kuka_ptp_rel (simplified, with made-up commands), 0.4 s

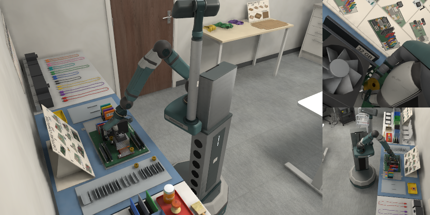R joints -67 32 116 -5 0, 261 507 66, 0 0 -100, 39 92 0, 9, tips 15 30 124, 16 64 125, 7 45 64. Torso joints 602. Base. Camera -748 1117 1064, 58 -59 -57, -72 -70 -1

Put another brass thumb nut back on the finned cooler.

PTP_REL {A1 -0.13, A2 1.13, A3 0.12, A4 -1.25, A5 0.10}
GRIP(0.0)
